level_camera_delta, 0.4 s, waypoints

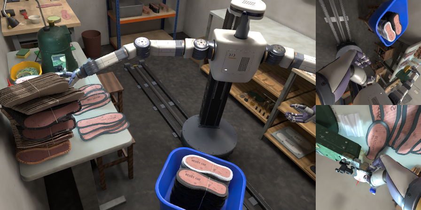R -522 799 1126, -99 -12 -3, -12 99 -1, 0, tips 15 37 124, 21 51 125, 5 52 125, -12 47 122, -28 49 109. L 727 788 918, -90 -2 43, 11 -97 20, 40, tips 15 -19 124, 21 -74 125, 4 -74 125, -13 -74 122, -28 -77 109. Base. Camera 1706, 4 65 76, 100 -6 0

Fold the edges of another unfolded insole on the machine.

R500501511500495500500t503514495i499492497m499496498r500500500l500500500 L500500500500500500499t500500500i500500500m500500500r500500500l500500500 B500500500
